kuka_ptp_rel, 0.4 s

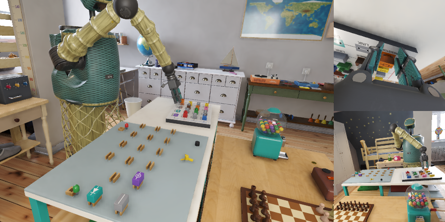R joints 125 -11 58 109 -89 -44 92, 545 313 54, 31 17 -94, -45 89 1, 38. Torso joints 523. Base. Camera 1306 -755 441, -59 73 -34, 77 64 5

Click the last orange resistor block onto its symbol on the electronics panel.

PTP_REL {A1 -0.27, A2 -0.37, A3 -0.38, A4 -0.18, A5 -0.41, A6 0.31, A7 0.39}
GRIP(26.9)
